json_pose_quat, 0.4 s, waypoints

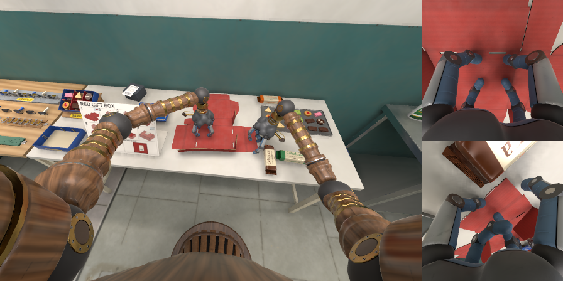R 695 -207 879, -2 34 -94, -5 94 34, 31, tips 0 -35 179, 90 0 179, 0 15 179, 26 0 114. L 746 108 871, 0 0 -100, 67 74 0, 70, tips 0 45 179, 46 0 179, 0 -45 179, -45 0 179. Base. Head 5 55. Camera 104 5 1684, 57 5 -82, 9 -100 0
{"right": {"position": [0.695, -0.207, 0.879], "rotation": [0.003, 0.025, -0.985, -0.173], "gripper": 0.031, "thumb": [0.000, -0.035, 0.179], "index": [0.090, 0.000, 0.179], "middle": [0.000, 0.015, 0.179], "ring": [0.026, 0.000, 0.114]}, "left": {"position": [0.746, 0.108, 0.871], "rotation": [0.000, 0.360, 0.933, -0.001], "gripper": 0.070, "thumb": [0.000, 0.045, 0.179], "index": [0.046, 0.000, 0.179], "middle": [0.000, -0.045, 0.179], "ring": [-0.045, 0.000, 0.179]}, "base": [0.000, 0.000, 0.000], "head": [0.086, 0.961]}

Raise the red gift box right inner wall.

{"right": {"position": [0.694, -0.194, 0.887], "rotation": [0.005, 0.026, -0.984, -0.177], "gripper": 0.023, "thumb": [0.000, -0.032, 0.179], "index": [0.089, 0.000, 0.180], "middle": [0.000, 0.016, 0.179]}, "left": {"position": [0.744, 0.108, 0.855], "rotation": [-0.001, 0.360, 0.933, -0.001], "gripper": 0.069, "thumb": [0.000, 0.044, 0.179], "index": [0.041, 0.000, 0.179], "middle": [-0.001, -0.044, 0.179], "ring": [-0.041, -0.002, 0.179]}, "head": [0.085, 0.961]}
